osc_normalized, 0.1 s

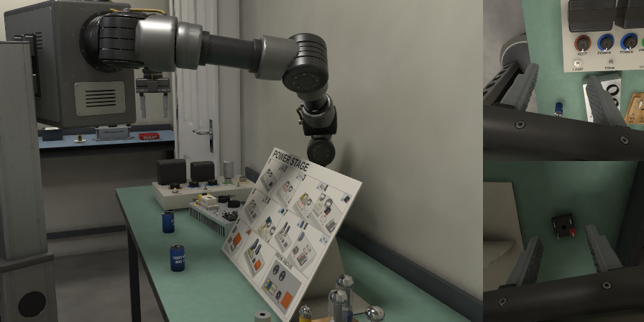R 548 -375 50, 0 0 -100, 99 -12 0, 53. L 439 272 312, 0 0 -100, 82 -57 0, 60. Base. Camera -441 -1248 490, 63 76 -19, 77 -64 -1

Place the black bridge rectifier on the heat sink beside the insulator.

[0.000, 0.000, 0.000, 0.000, 0.000, 0.000, 0.03, 0.000, 0.000, 0.000, 0.000, 0.000, 0.000, -0.09, 0.000, 0.000, 0.000]
